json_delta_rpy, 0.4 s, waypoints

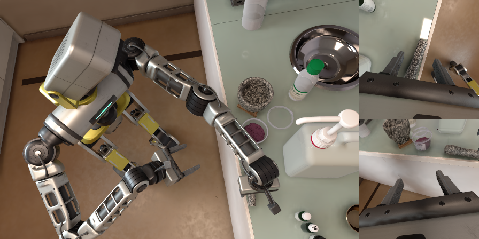R 405 64 109, 29 80 -53, 94 -34 0, 77. L 643 104 76, 11 -12 -99, -71 -71 0, 68. Camera 586 -52 968, -32 22 -92, 77 62 -12

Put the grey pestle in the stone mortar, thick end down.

{"right": {"position": {"x": 0.0, "y": 0.2, "z": 0.0}}, "left": {"position": {"x": -1.6, "y": 0.1, "z": -61.0}, "rotation": {"roll": -0.1, "pitch": -0.5, "yaw": -1.0}}}
